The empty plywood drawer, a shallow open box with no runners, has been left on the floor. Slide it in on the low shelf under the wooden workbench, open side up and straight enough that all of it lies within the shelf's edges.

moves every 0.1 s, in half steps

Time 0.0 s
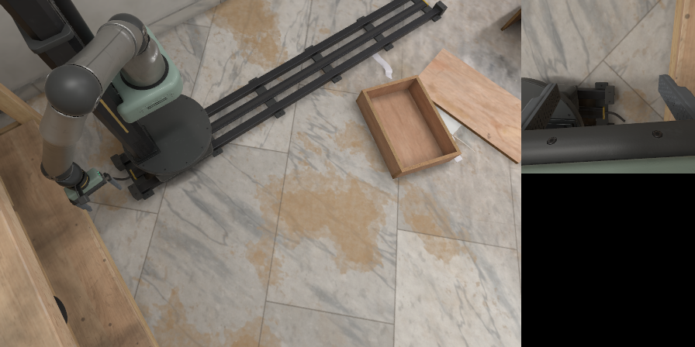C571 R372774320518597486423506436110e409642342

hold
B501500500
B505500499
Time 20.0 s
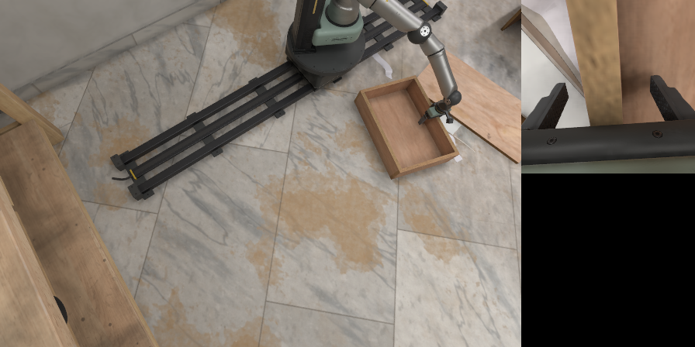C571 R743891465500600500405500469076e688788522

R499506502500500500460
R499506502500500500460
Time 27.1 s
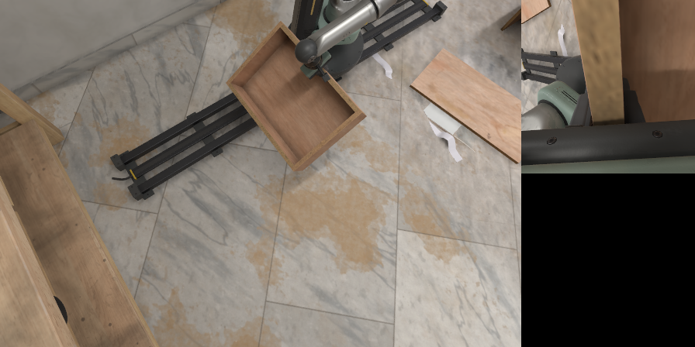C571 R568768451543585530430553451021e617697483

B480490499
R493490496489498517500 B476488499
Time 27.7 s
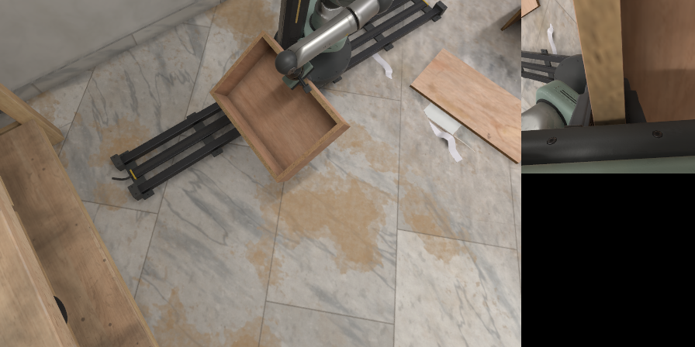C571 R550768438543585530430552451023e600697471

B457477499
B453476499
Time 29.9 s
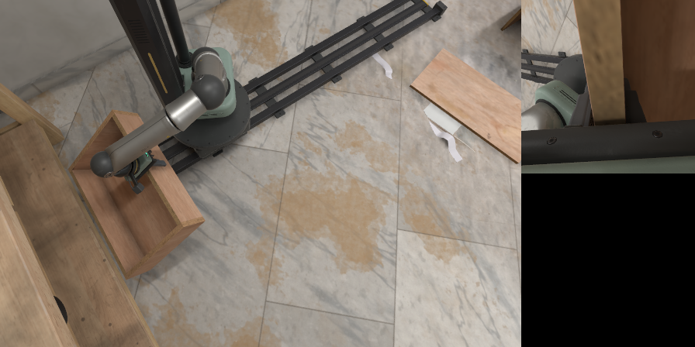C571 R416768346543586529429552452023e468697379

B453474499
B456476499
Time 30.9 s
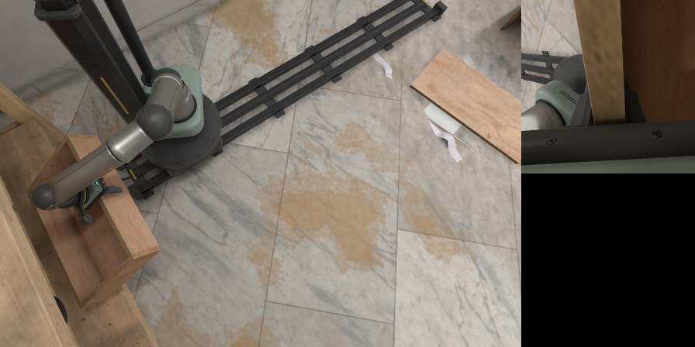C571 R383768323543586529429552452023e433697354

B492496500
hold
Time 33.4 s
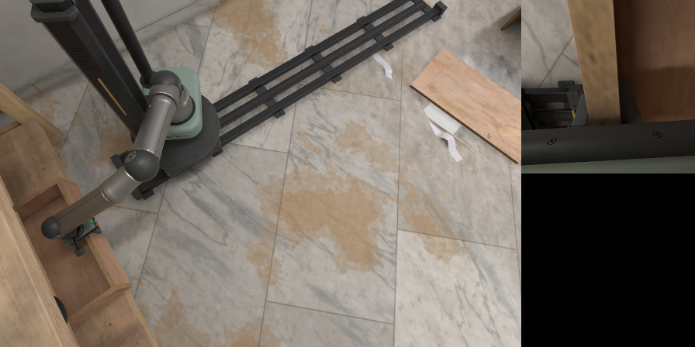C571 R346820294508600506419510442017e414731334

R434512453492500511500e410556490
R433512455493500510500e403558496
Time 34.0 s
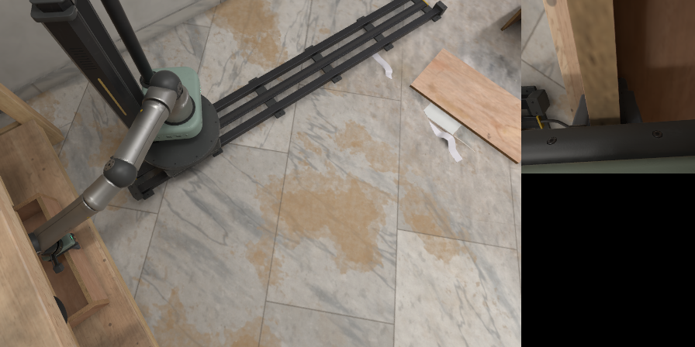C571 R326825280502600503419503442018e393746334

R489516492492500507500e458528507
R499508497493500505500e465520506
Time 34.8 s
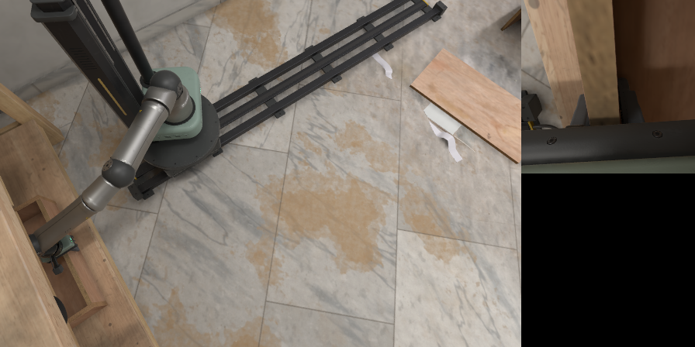C571 R324828278502600502419503442036e389749335

R500508504503500495540
R504502500499500497530
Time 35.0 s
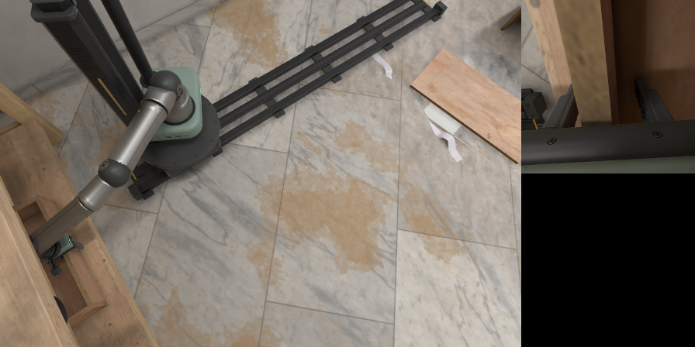C571 R324829279504600504419506442070e387750335

hold
R500500500500500500500
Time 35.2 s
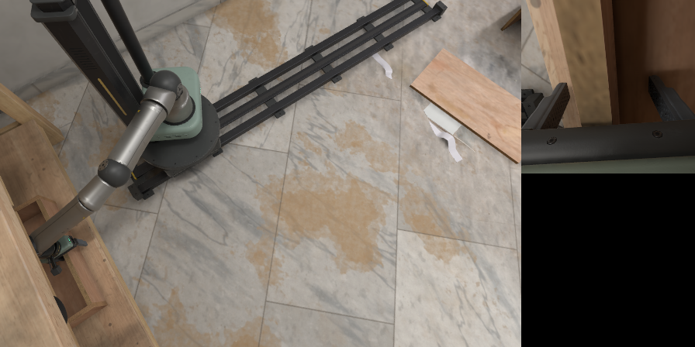C571 R324829279505600504418506442088e387750335

hold
hold
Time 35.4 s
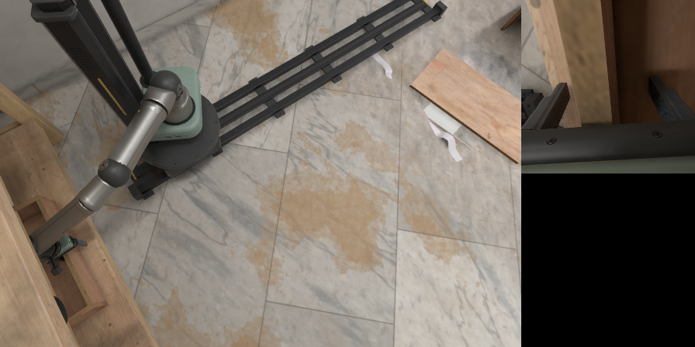C571 R324829279505600504419506442088e387750335

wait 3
R502496501
hold
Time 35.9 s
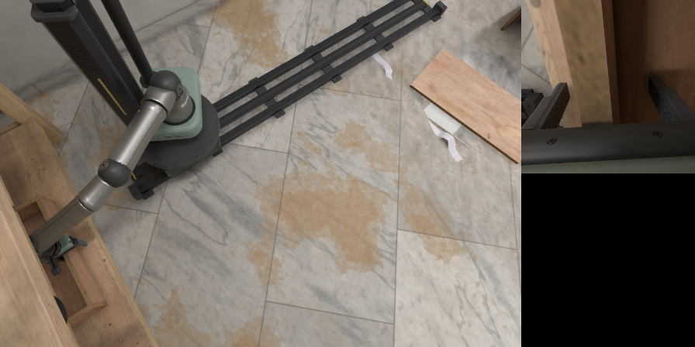C571 R324829279505600504419506442088e387750335

hold
hold
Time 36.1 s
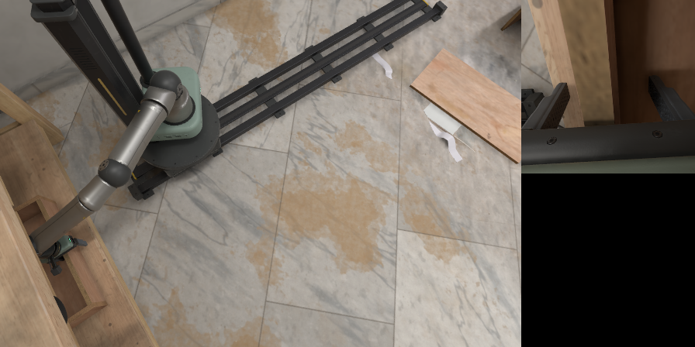C571 R324829279505600504419506442088e387750335

R499484497490500502500
R499468493478500502500
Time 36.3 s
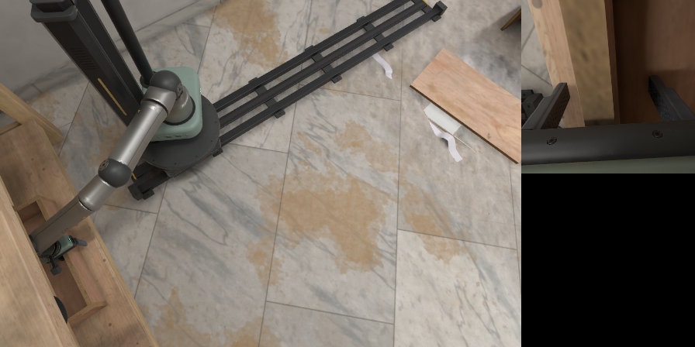C571 R324827279504600500419504442088e389747335

R499454493471500503500
R499450493469500504500
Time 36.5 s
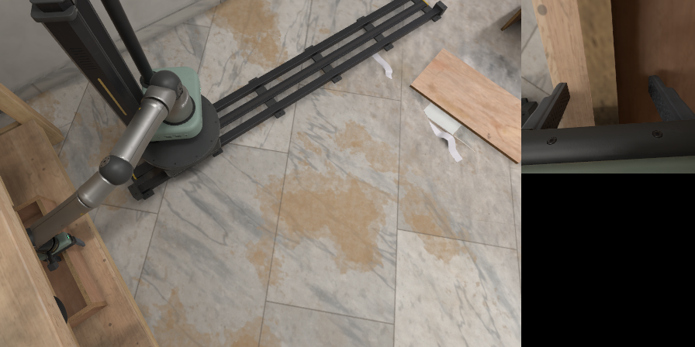C571 R324823278504599490419497442088e392740335

R500446491465500502500
R502446492464500499500
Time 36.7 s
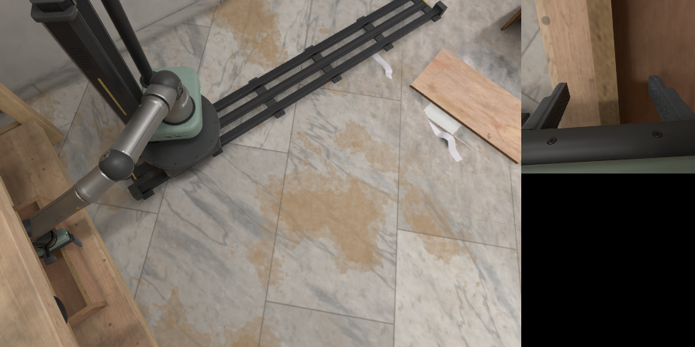C571 R324817277503597476419488443088e395732337

R501444494465502497500
R505444496466500495500
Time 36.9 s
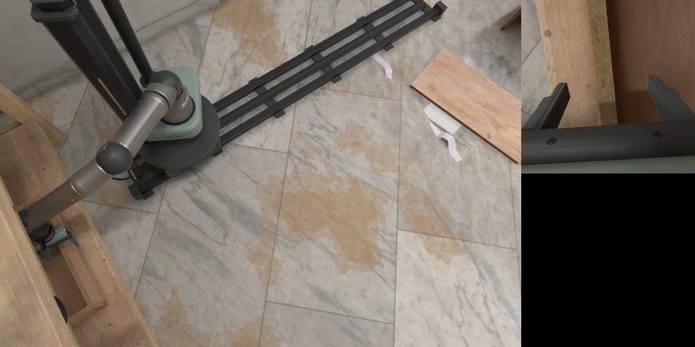C571 R324810276504593463418482446088e396724339

R515448515464500495500
R529454538464500495500
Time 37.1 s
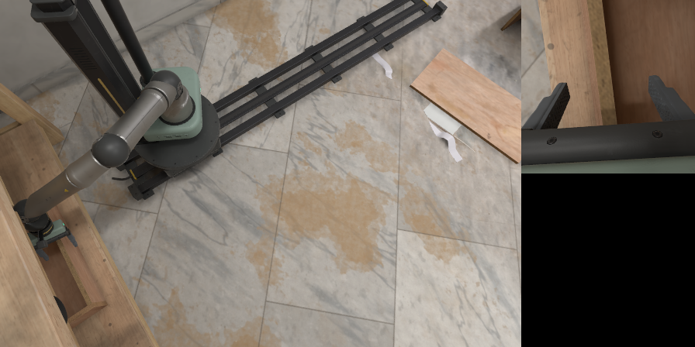C571 R326805277506587451418476448088e396716343

R543462559471500496500
R552470573475500496500
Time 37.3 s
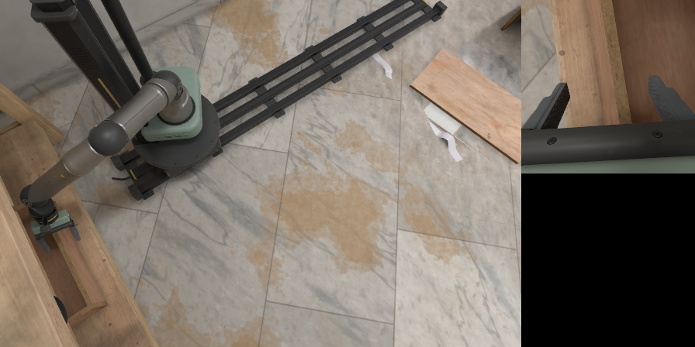C571 R330800284507580441417471452088e398707348

R555482579483500498500
R554492581492498498500
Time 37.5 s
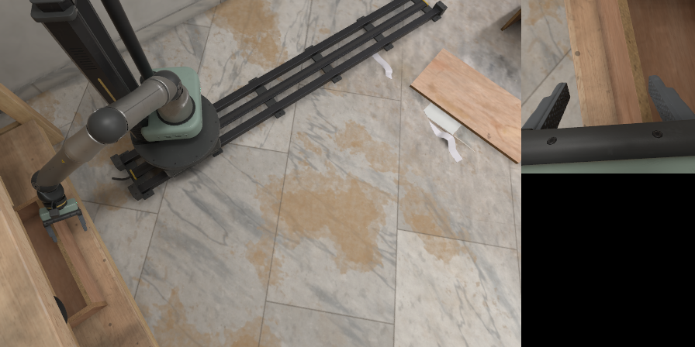C571 R336798293507575435417468454088e400699354

R549496574496498498500
R537498558
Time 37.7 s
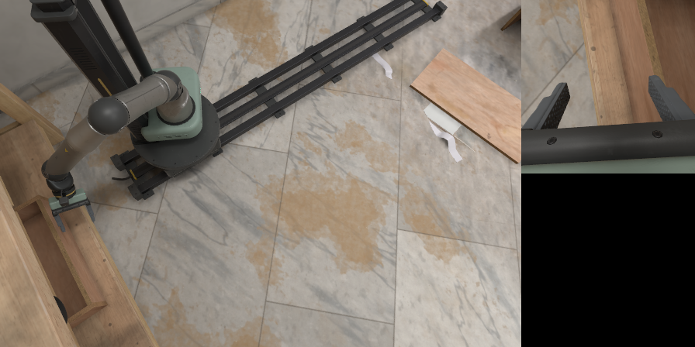C571 R342797301508574433417468455088e403694358

R521500532
hold
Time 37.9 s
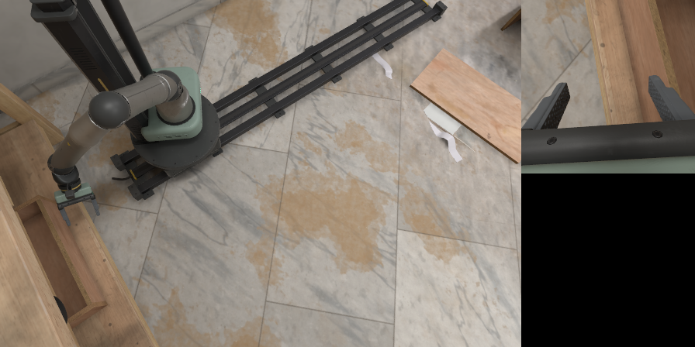C571 R345797305508574433417468455088e404691360

hold
R499500502500500500500
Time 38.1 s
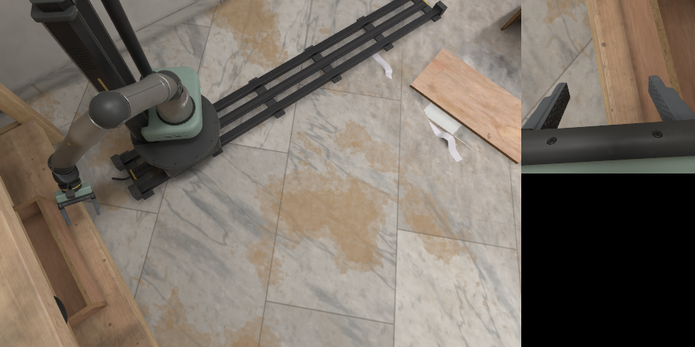C571 R345797305508574433417468454088e404691360

R499500502
hold
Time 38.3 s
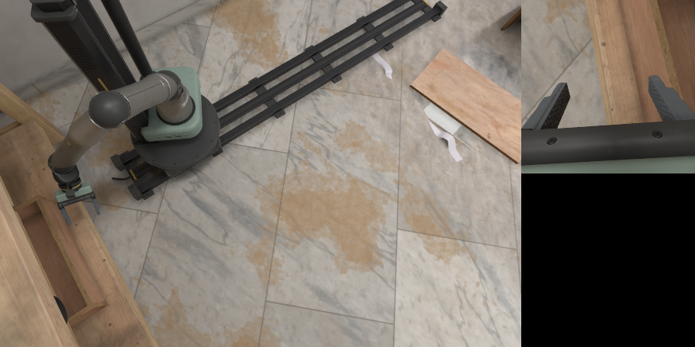C571 R345797306508574433417468455088e404691360

hold
hold
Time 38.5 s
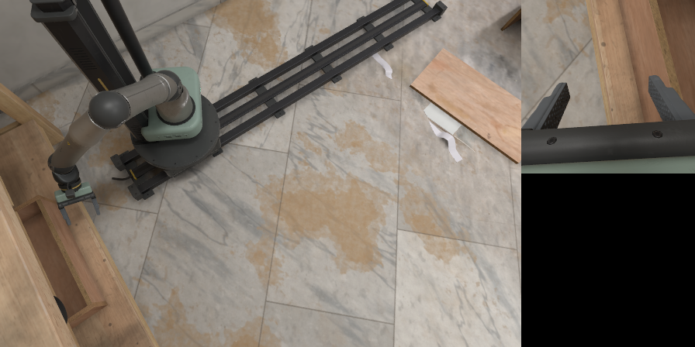C571 R345797305508574433417468454088e404691360

hold
hold
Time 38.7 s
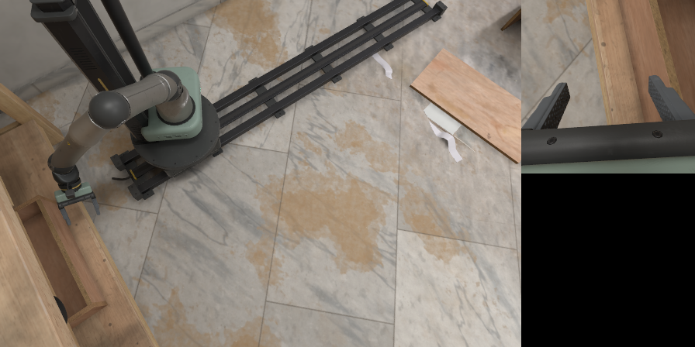C571 R345797305508574433417468454088e404691360

hold
hold
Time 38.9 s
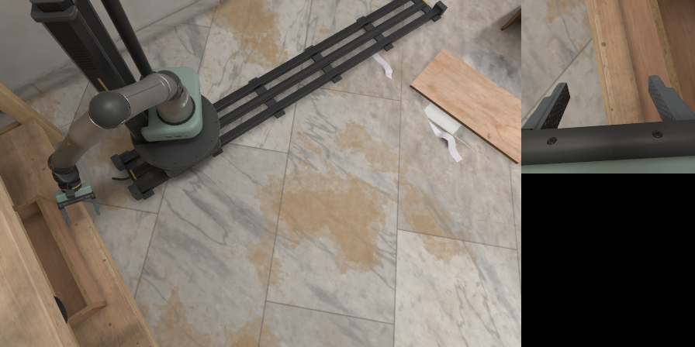C571 R345797305508574433417468454088e404691360

done
